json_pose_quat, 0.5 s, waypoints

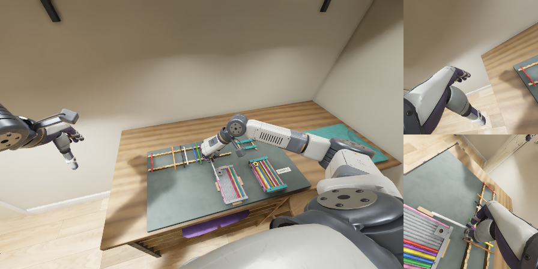R 457 -233 870, 6 -7 -100, 27 96 -5, 0, tips 15 36 125, 16 53 126, 6 44 71, -10 41 64, -22 40 58. L 546 201 1069, 0 0 -100, -100 0 0, 96, tips 15 12 123, 21 -106 124, 4 -106 125, -13 -107 122, -28 -104 102. Base. Camera 124 -34 1430, 64 -30 -71, -42 -91 0
{"right": {"position": [0.457, -0.233, 0.870], "rotation": [0.033, 0.134, 0.990, -0.032], "gripper": 0.000, "thumb": [0.015, 0.036, 0.125], "index": [0.016, 0.053, 0.126], "middle": [0.006, 0.044, 0.071], "ring": [-0.010, 0.041, 0.064], "little": [-0.022, 0.040, 0.058]}, "left": {"position": [0.546, 0.201, 1.069], "rotation": [0.001, 0.707, -0.707, 0.000], "gripper": 0.096, "thumb": [0.015, 0.012, 0.123], "index": [0.021, -0.106, 0.124], "middle": [0.004, -0.106, 0.125], "ring": [-0.013, -0.107, 0.122], "little": [-0.028, -0.104, 0.102]}, "base": [0.000, 0.000, 0.000]}

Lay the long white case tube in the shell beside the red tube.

{"right": {"position": [0.372, -0.275, 0.859], "rotation": [0.051, 0.139, 0.987, -0.056], "thumb": [0.015, 0.041, 0.125], "index": [0.016, 0.052, 0.126], "ring": [-0.010, 0.040, 0.064], "little": [-0.021, 0.040, 0.057]}, "left": {"rotation": [0.000, 0.708, -0.707, 0.000]}}
